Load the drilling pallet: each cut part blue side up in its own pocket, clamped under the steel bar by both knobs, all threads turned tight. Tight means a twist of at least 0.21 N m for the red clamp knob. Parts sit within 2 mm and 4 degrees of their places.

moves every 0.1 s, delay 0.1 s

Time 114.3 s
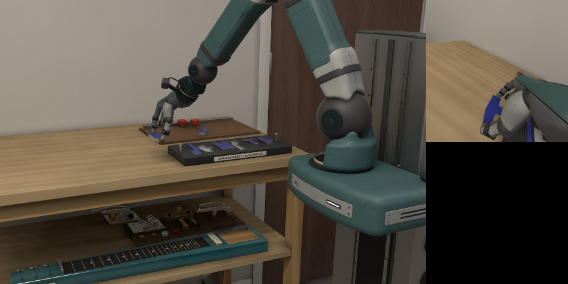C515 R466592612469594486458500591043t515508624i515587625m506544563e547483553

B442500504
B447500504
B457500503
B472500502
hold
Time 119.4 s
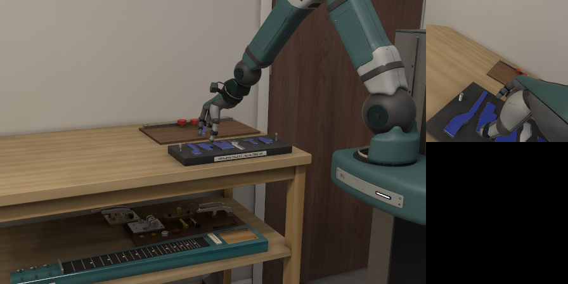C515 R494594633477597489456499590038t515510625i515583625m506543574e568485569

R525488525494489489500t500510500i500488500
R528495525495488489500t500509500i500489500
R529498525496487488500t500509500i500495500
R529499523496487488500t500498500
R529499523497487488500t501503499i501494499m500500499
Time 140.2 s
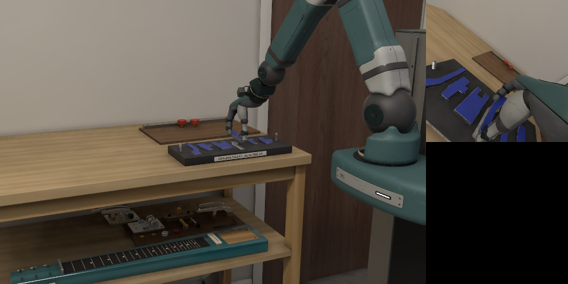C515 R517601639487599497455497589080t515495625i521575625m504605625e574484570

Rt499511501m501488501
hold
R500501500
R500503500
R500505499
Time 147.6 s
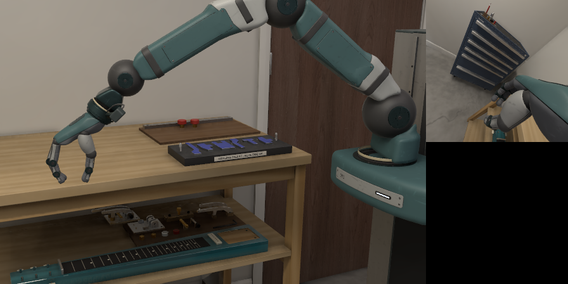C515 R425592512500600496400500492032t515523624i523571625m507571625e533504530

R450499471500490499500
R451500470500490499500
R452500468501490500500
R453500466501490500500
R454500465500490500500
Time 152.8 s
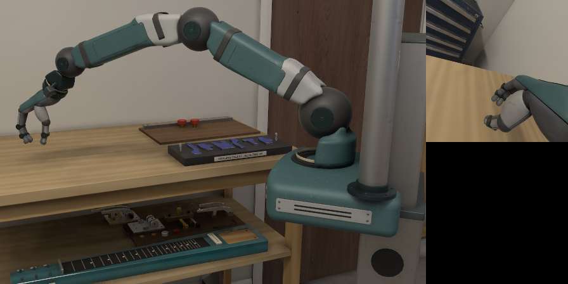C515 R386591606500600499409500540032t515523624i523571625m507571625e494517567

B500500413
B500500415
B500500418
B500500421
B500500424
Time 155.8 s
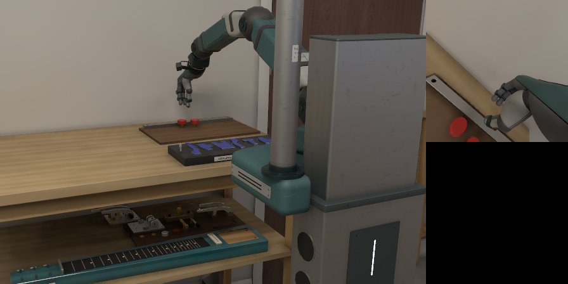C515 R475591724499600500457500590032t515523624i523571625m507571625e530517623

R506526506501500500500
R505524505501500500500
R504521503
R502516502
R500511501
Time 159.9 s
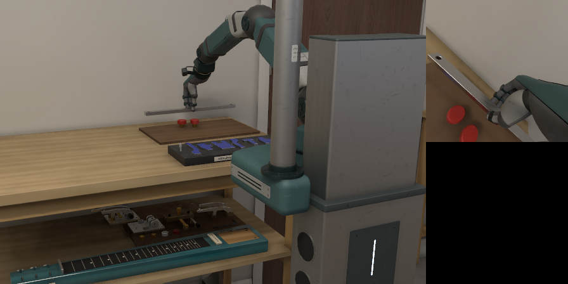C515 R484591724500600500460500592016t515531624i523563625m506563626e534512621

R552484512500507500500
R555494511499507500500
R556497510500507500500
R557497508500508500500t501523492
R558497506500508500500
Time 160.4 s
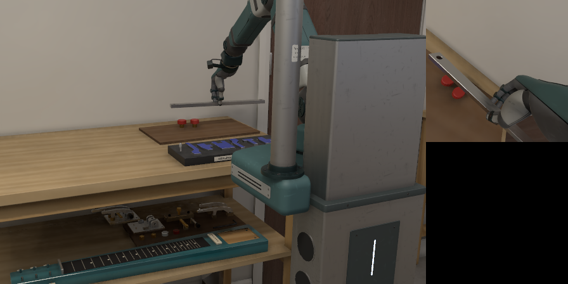C515 R510588713499600501472499596016t515531624i523563625m506563626e546496611

R558497504499508500500
R558498502499508499500
R558498499500507499500
R557498497500507500500
R557497495500508500500
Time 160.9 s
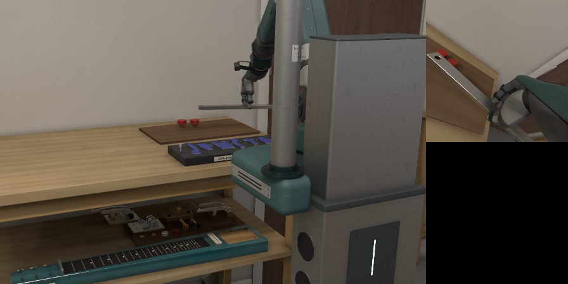C515 R535588698499600501486499599016t514531624i523563625m506563626e555485598

R557497493499509500500
R557498490499508500500
R557498487500508499500
R556498485500508500500
R554498483500509500500
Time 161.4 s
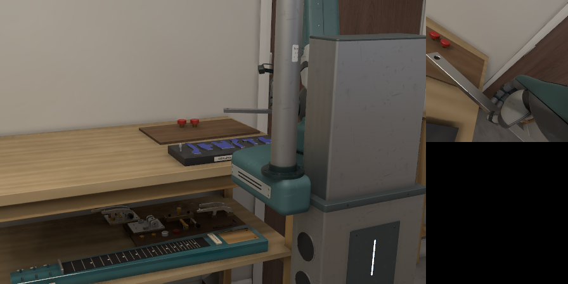C515 R556588678498600502501498600016t514531624i523563625m506563626e562478581

R548498483499508500500
R540498485499507499500
R524498492
R509498498500501499500
hold
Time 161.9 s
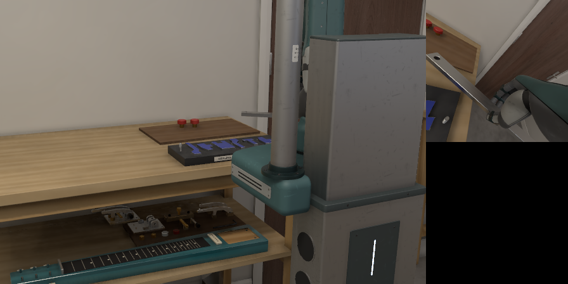C515 R566588664498600501510499599016t514531624i523563625m506563626e563476570

hold
hold
hold
R501498500
hold
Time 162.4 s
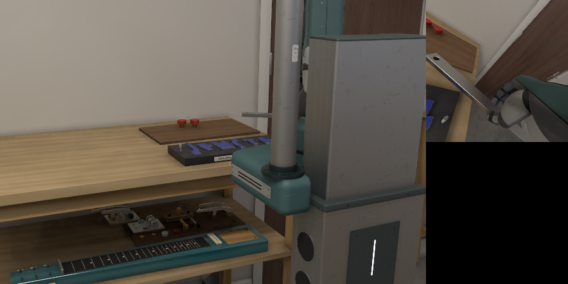C515 R567588664498600501510499599016t514531624i523563625m506563626e563476570

hold
R500497500
hold
hold
R500498500 B496500500
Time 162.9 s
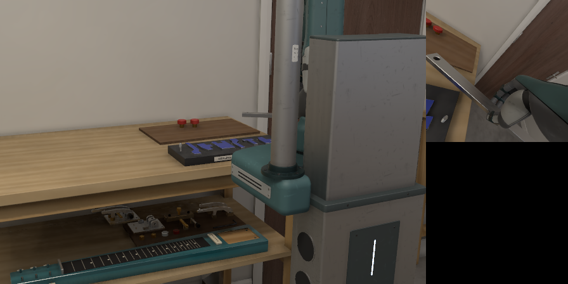C515 R567588664498600501510499599016t514531624i523563625m506563626e563476570

B485500500
B472500500
B468500500
B478500500
B492500502
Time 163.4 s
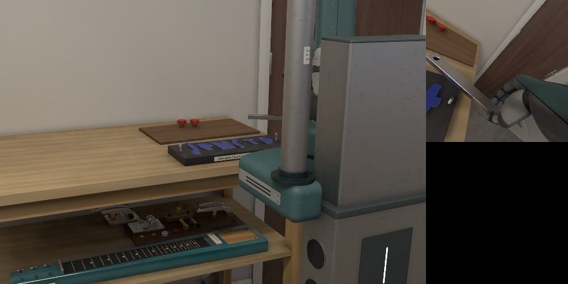C515 R572587653498600502510499599016t514531624i523563625m506563626e568476559

B500500506
B501500513
B500500521
B500500529
B500500535
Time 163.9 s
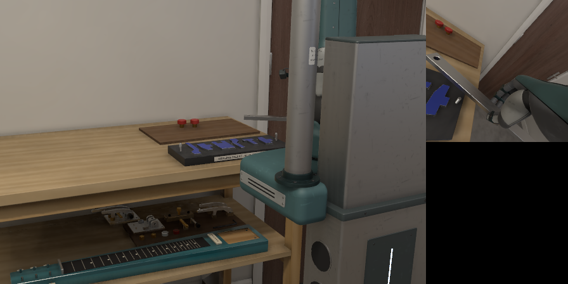C515 R565588654498600501505499600016t514531624i523563625m506563626e566476559

B500500541
R500497499m500488494 B500500547
B500500554
R499498499 B500500559
B500500565
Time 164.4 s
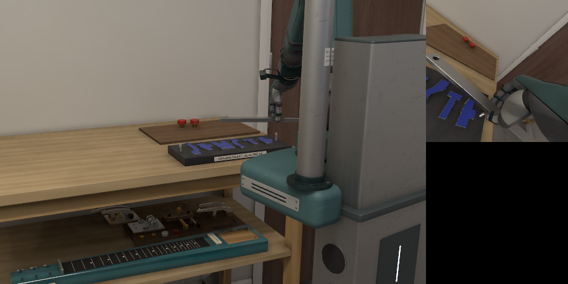C515 R543588650498600501487499599016t514531624i523562625m507563625e562476557

B500500569
B500500574
B500500578
B500500581
B500500583
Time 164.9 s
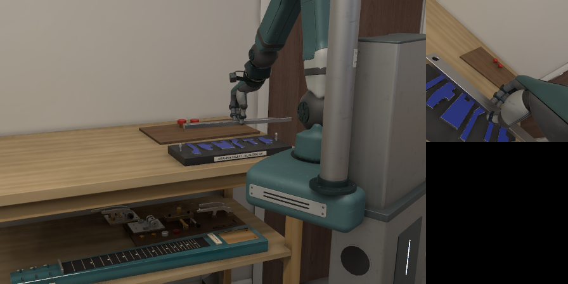C515 R513588638498600500461499592016t514531624i523562625m507563625e556476554

B500500586
B500500588
B500500589
B500500589
B500500589
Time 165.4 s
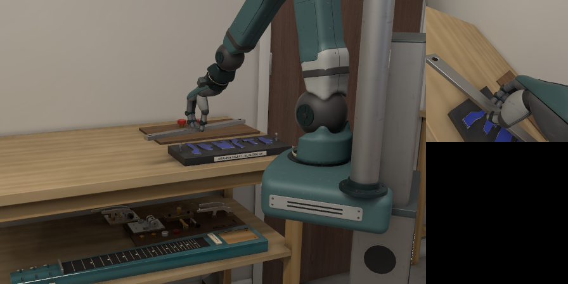C515 R484588615498600500435499576016t514531624i523562625m507563625e550476547

B500500589
B500500587
B500500586
B500500583
B500500580
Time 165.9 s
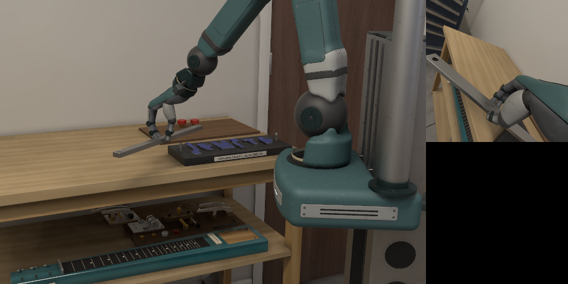C515 R463588583498600499414499552016t514531624i523562625m507563625e547476540

B500500576
B500500572
B500500567
B500500563
B500500557
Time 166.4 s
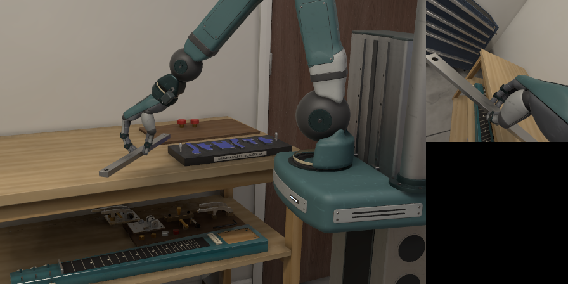C515 R454588554499600499404499528016t514531624i523562625m507563625e546476533

B500500551
B500500545
B500500539
B500500532
R500498500 B500500524
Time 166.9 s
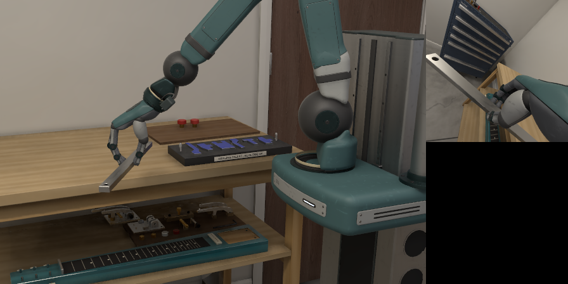C515 R452588535499600498401499513016t514531624i523562625m507563625e546476529

B500500517
R501498501 B500500511
hold
B502500500
B503500499
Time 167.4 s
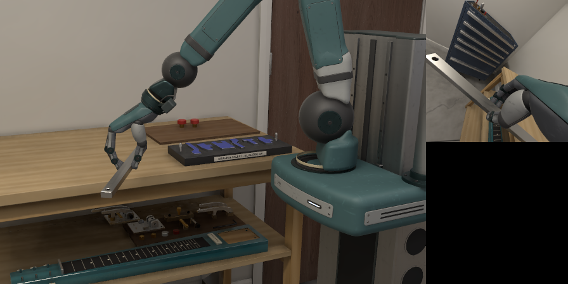C515 R451588531499600498400499510016t514531624i523562625m507563625e546476528

hold
Rt503523491 B501500495
R501497499 B500500487
B500500476
B500500466
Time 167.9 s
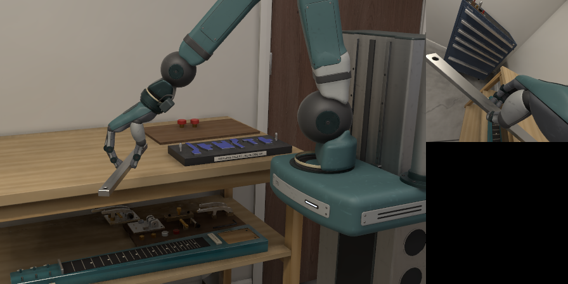C515 R451588534499600498401499513016t515531624i523562625m507563625e545476528

R501497500 B500500457
B500500449
B500500441
R501498500 B500500434
B500500429
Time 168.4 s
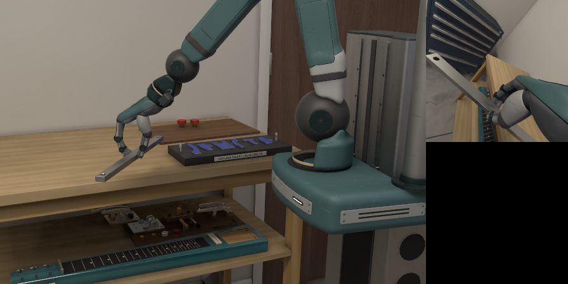C515 R454588558499600499405499532016t515531624i523562625m507563625e545476533

B500500424
B500500420
B500500416
B500500415
B500500414
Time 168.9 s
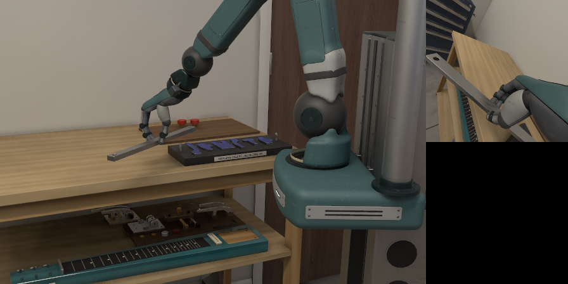C515 R466588590498600499418499557016t515531624i523562625m507563625e546476541

B500500415
B500500416
B500500419
B500500423
B500500429
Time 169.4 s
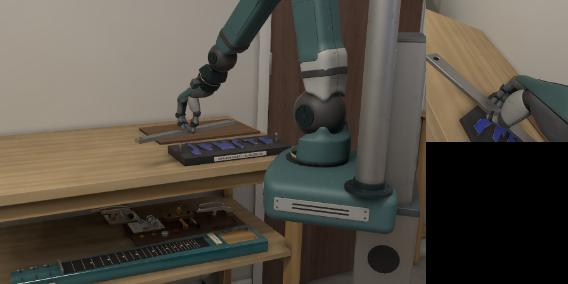C515 R487588619498600500439499579016t515531624i523562625m507563625e550476548

B500500436
B500500443
B500500450
R500498500 B500500458
B500500468
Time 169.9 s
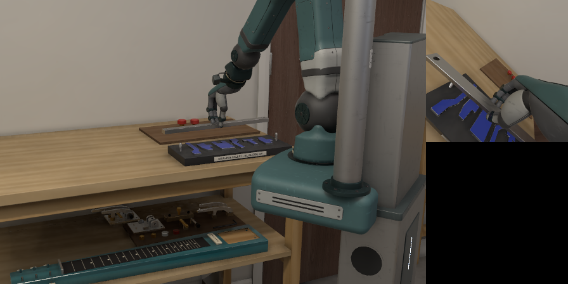C515 R506588634498600500455499590016t515531624i523562625m507562625e554476552

B500500478
B500500487
R499497499
hold
hold
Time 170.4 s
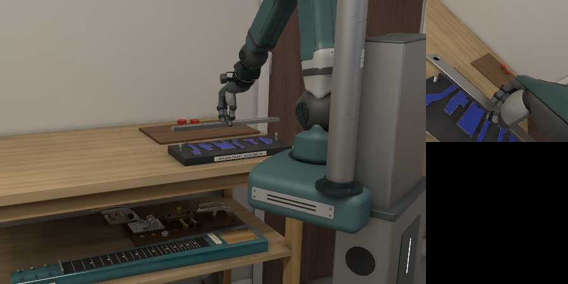C515 R510588637498600500459499591016t515531624i523562625m507562625e554476553

hold
R503507501501500500500
R506516502502501500500
R506519503
R505514502502501500500
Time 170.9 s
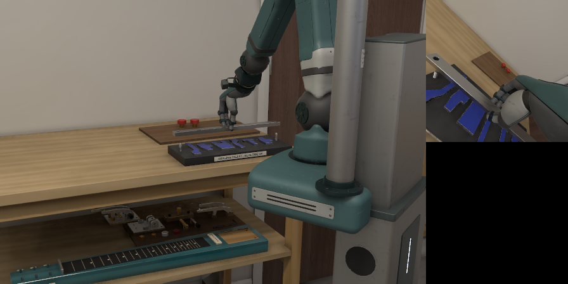C515 R512594638498600502460497592016t515531624i523562625m507562625e553477557

R504506501
R502501500
hold
hold
hold
R501498500
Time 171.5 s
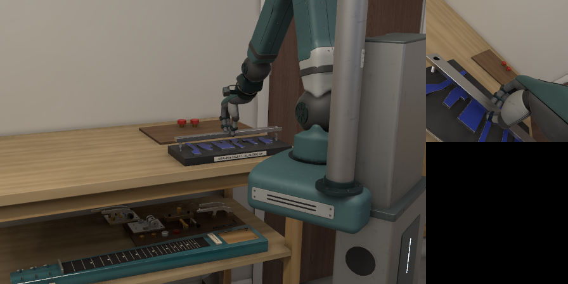C515 R513596638498600503460496592016t515531624i523562625m507562625e552477559

R501502500
R500505500
R500507500
R500506500
hold
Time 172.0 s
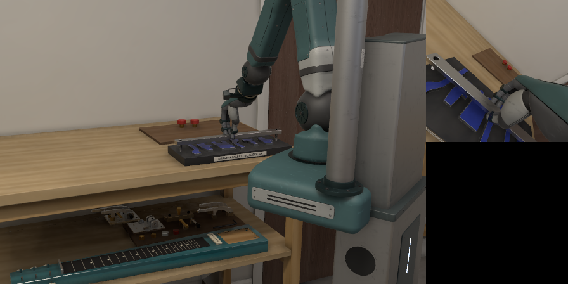C515 R513599638498600503460496592016t515531624i523562625m507562625e551478562

R500499499
hold
hold
R500500500
R500503500
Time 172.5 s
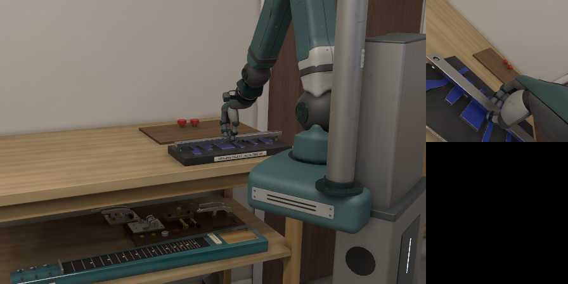C515 R513600638498600503460496592016t515531624i523562625m507562625e551478562

R500504500
R500505500t502517495i499492498m499490496
Rt501506499i500497500m499497499
Rt500499500i500501500m500501500
Rt500497500i500503500m500503500
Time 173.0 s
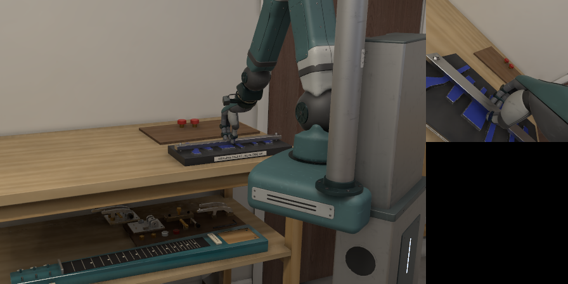C515 R513602638498600503460496592018t515530625i524563626m507563626e550479565

Rt500495499i500505499m501505499
Rt500491499i500510499m500509499
Rt500493500i500507500m500507500
Ri500504500
Rt500499500
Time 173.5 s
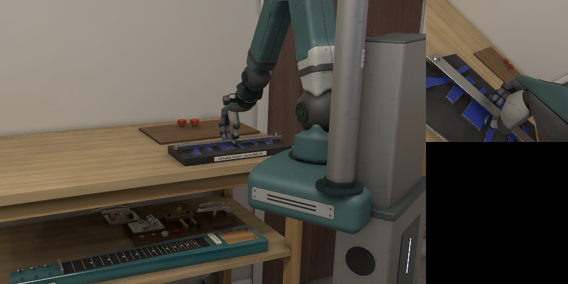C515 R513602638498600503460496592036t515521624i524572625m507572625e550478564

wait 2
Rm499500500
hold
R500499500
R500492500
R500484500
R500476500
R500473500
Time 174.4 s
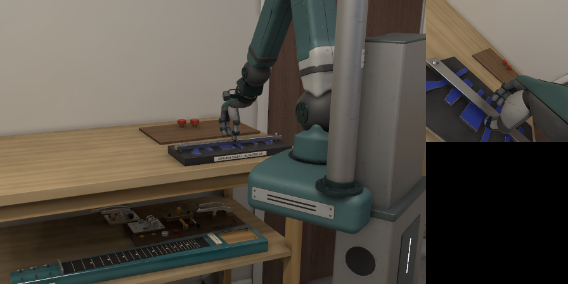C515 R513596638498600503460496592036t515521624i523572625m506572625e552477559

R500481500
hold
hold
hold
hold
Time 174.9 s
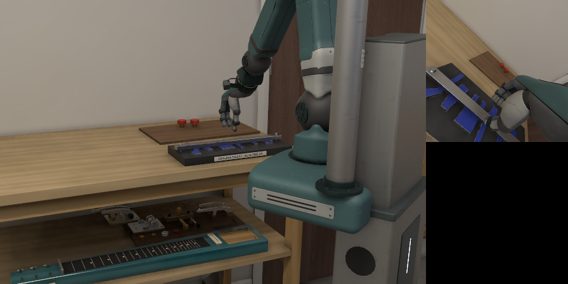C515 R513591638498600503460496592036t515521624i523572625m506572625e554476555

Rt500497501i500505501m500496498
Rt500486502i497516502m499483487
Rt500475501i496525501m499475471
Rt501472499i495524499m500476456
Rt501478497i494519496
Rm501496481
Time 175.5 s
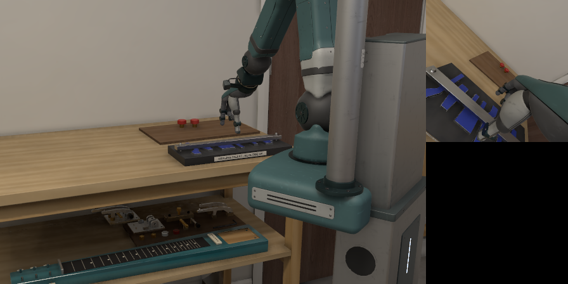C515 R513591638498600503460496592065t515492624i518601626m505544583e554476555

Ri497505498m501499493
Rm500500495
Rt500504501i500496501
R494500510500499500500t500516501i500482502
R485500525
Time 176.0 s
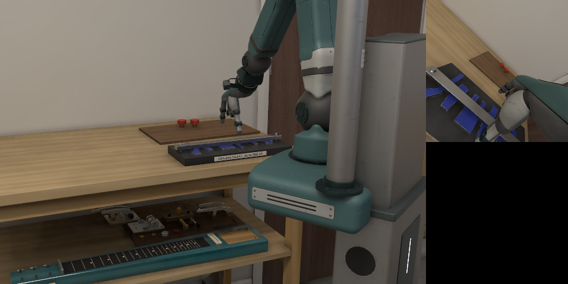C515 R512591639498600503460496592063t516493624i515600625m506543574e553476557

R478500539499499499500t500513500i500486500
R474500545t500512500i500489500
R473500547500499500500t500504500i500498500
R472500547500499500500t500511500i500492500m500500499
R472500547t500505500i500495500m500501500
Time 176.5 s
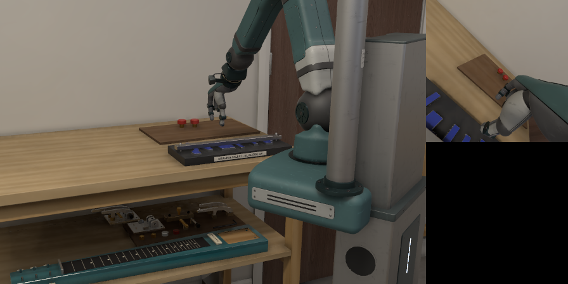C515 R500591662499600501458498591039t516510624i515584625m506543574e545483575

R471500547500499500500
R471500547t500503500i500498500
R471499547500499500500t500507499i500492499m500500499
R471499547t500499500i500499500m501500500
R471500547t499500500
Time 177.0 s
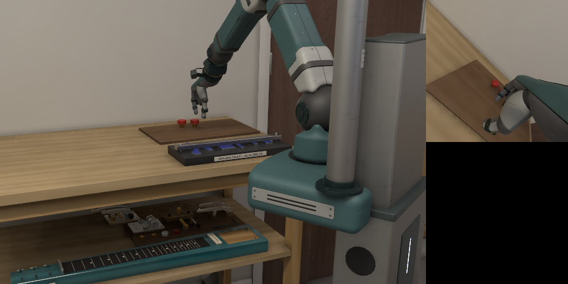C515 R486591687500600500457500590026t516518624i516574625m506544574e536496592

R471501546501499500500m500500501
R471501546
R474505540500499500500
R480511531
R488510519
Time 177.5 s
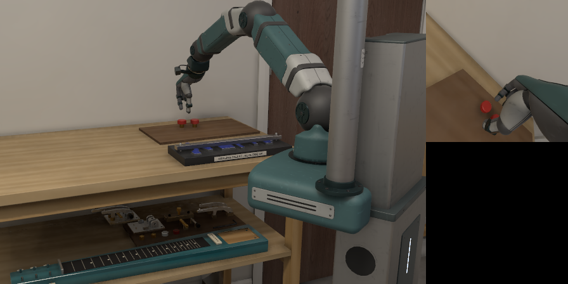C515 R474594708501600499456501590030t515516624i516577625m506544574e527517608

R495505508
hold
hold
R500508501
R500515501
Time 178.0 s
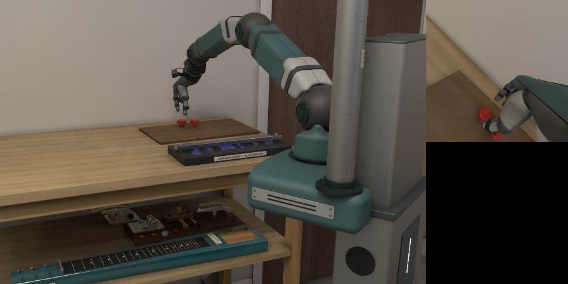C515 R472596710500600500456500590030t515516624i516577625m506544574e526521610

R500518501
R500516500
R500512500
R500509500
R500505500
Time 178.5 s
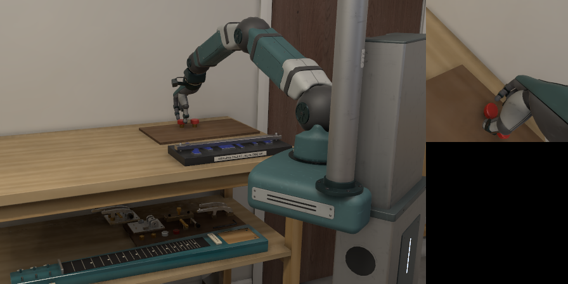C515 R472603711500600500456500590030t515516624i516577625m506544574e526524611

hold
R500500500
hold
Rt500506500i499495500
hold
Ri500495500
Rt500504500i500494500
